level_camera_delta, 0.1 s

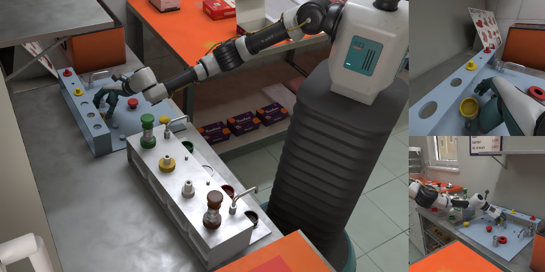R -317 982 1212, -43 82 -37, -65 0 76, 63, tips 15 8 125, 24 86 126, 6 86 126, -10 40 66, -21 39 59. Base. Camera 1834, 5 67 74, 100 -7 0

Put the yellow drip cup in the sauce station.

R499500499500500500501t500499500i500500500m500499501r500500500l500500500
